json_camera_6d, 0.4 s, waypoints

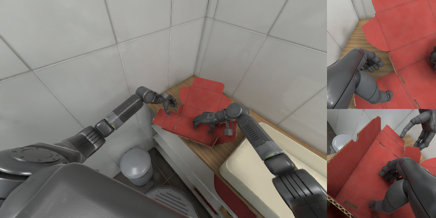R 220 114 725, 0 63 78, -92 -30 24, 60, tips 16 7 124, 21 83 125, 4 83 125, -13 85 122, -27 87 110. L 52 3 766, 41 73 55, -47 68 -56, 60, tips 15 -10 124, 21 -84 125, 4 -84 125, -12 -85 122, -27 -87 109. Base. Head 22 50. Camera 1449, 0 -64 -77
{"right": {"position": [0.220, 0.114, 0.725], "rotation": [-0.386, 0.715, -0.582, -0.923, -0.299, 0.244], "gripper": 0.060, "thumb": [0.016, 0.007, 0.124], "index": [0.021, 0.083, 0.125], "middle": [0.004, 0.083, 0.125], "ring": [-0.013, 0.085, 0.122], "little": [-0.027, 0.087, 0.110]}, "left": {"position": [0.052, 0.003, 0.766], "rotation": [0.783, 0.023, -0.622, -0.467, 0.683, -0.561], "gripper": 0.060, "thumb": [0.015, -0.010, 0.124], "index": [0.021, -0.084, 0.125], "middle": [0.004, -0.084, 0.125], "ring": [-0.012, -0.085, 0.122], "little": [-0.027, -0.087, 0.109]}, "base": [0.000, 0.000, 0.000], "head": [0.385, 0.874]}

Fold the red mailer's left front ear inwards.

{"right": {"position": [0.222, 0.122, 0.730], "rotation": [-0.382, 0.717, -0.583, -0.924, -0.299, 0.237], "gripper": 0.060, "thumb": [0.015, 0.009, 0.124], "index": [0.021, 0.084, 0.125], "middle": [0.004, 0.084, 0.125], "ring": [-0.013, 0.085, 0.122], "little": [-0.027, 0.087, 0.110]}, "left": {"position": [0.000, 0.000, 0.714], "rotation": [0.765, 0.100, -0.636, -0.500, 0.715, -0.489], "gripper": 0.060, "thumb": [0.014, -0.009, 0.124], "index": [0.021, -0.085, 0.125], "middle": [0.004, -0.084, 0.125], "ring": [-0.012, -0.085, 0.122], "little": [-0.027, -0.087, 0.109]}, "base": [0.000, 0.000, 0.000], "head": [0.399, 0.871]}
